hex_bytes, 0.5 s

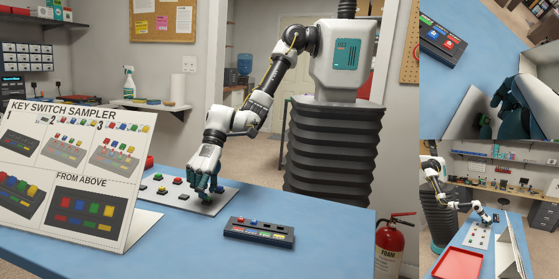R 9 353 815, 0 100 0, -40 0 -92, 17, tips 17 25 107, 17 69 108, 7 44 74, -10 40 66, -22 39 60. Base. Camera 1234, 1 23 97, 100 -4 0

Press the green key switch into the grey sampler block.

7F87FF87F800800800ED980C84180081077F800800800800800800800800800800800800800
